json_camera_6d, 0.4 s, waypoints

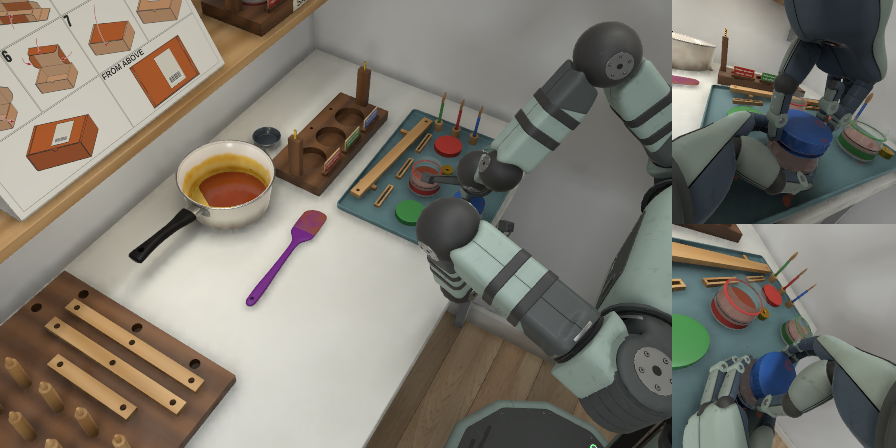R 267 -44 1246, -1 66 75, 41 -68 60, 56, tips 12 6 105, 21 74 105, 5 74 105, -8 34 48. L 265 -16 1275, 46 -32 83, 85 42 -31, 60, tips 12 -4 104, 20 -76 105, 6 -77 105, -9 -36 47. Base. Camera 971, 3 -65 -76
{"right": {"position": [0.267, -0.044, 1.246], "rotation": [-0.911, -0.316, 0.265, 0.412, -0.682, 0.604], "gripper": 0.056, "thumb": [0.012, 0.006, 0.105], "index": [0.021, 0.074, 0.105], "middle": [0.005, 0.074, 0.105], "ring": [-0.008, 0.034, 0.048]}, "left": {"position": [0.265, -0.016, 1.275], "rotation": [0.245, -0.850, -0.467, 0.853, 0.418, -0.313], "gripper": 0.060, "thumb": [0.012, -0.004, 0.104], "index": [0.020, -0.076, 0.105], "middle": [0.006, -0.077, 0.105], "ring": [-0.009, -0.036, 0.047]}, "base": [0.000, 0.000, 0.000]}

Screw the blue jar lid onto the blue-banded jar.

{"right": {"position": [0.268, -0.044, 1.245], "rotation": [-0.805, -0.450, 0.387, 0.593, -0.598, 0.538], "gripper": 0.041, "thumb": [0.016, 0.047, 0.094], "index": [0.019, 0.053, 0.103], "middle": [0.004, 0.053, 0.100], "ring": [-0.008, 0.035, 0.047]}, "left": {"position": [0.265, -0.015, 1.275], "rotation": [0.246, -0.849, -0.467, 0.854, 0.418, -0.310], "gripper": 0.045, "thumb": [0.016, -0.048, 0.092], "index": [0.019, -0.054, 0.103], "middle": [0.005, -0.056, 0.101], "ring": [-0.009, -0.036, 0.047]}, "base": [0.000, 0.000, -0.001]}
